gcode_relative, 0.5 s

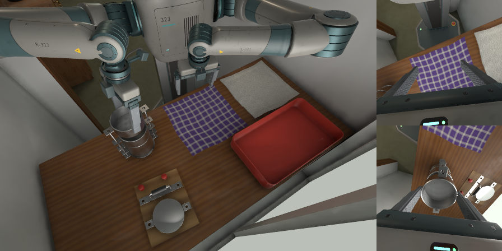R 443 -276 1009, 7 -16 -98, 92 40 0, 101. L 319 -7 931, -23 0 -97, 0 100 0, 128. Base. Camera 837 -171 1527, -50 12 -86, 29 96 -3

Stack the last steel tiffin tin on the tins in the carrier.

T1 G91 G1 X-0.4 Y-0.1 Z-24.0 A0.0 B0.0 C0.0 S112.9
